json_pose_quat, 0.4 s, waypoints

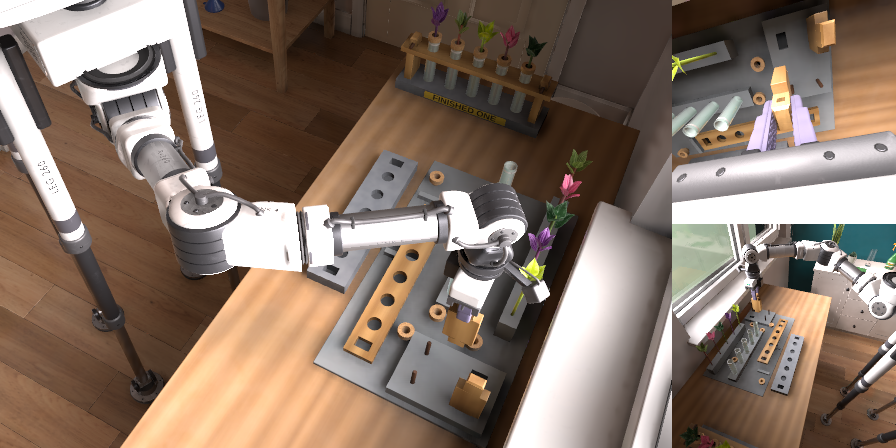R 800 245 984, 2 0 -100, 42 -91 1, 18. Base. Camera 1083 -234 1880, -47 37 -80, 60 80 1
{"arm": {"position": [0.800, 0.245, 0.984], "rotation": [0.003, 0.977, 0.215, 0.009], "gripper": 0.018}, "base": [0.000, 0.000, 0.000]}

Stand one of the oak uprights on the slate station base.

{"arm": {"position": [0.706, 0.266, 1.010], "rotation": [0.002, 0.977, 0.215, 0.003], "gripper": 0.000}}
